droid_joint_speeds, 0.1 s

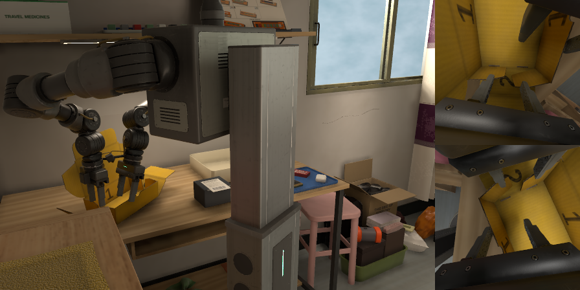R joints 73 3 -109 89 -51 -16 84, 434 59 81, 2 31 -95, 100 -6 0, 65. L joints 79 17 -114 93 -63 -12 72, 481 146 83, 1 0 -100, -100 5 -1, 54. Torso joints 821. Base. Camera -579 758 593, 61 -74 -27, -78 -63 -3

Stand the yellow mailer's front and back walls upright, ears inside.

[0.25, 0.42, 0.18, 0.63, -0.29, 0.01, 0.48, 0.45, 0.00, -0.01, 0.00, 0.00, 0.00, 0.00, 0.00, 0.51, 0.001, 0.000, 0.000, 0.00]
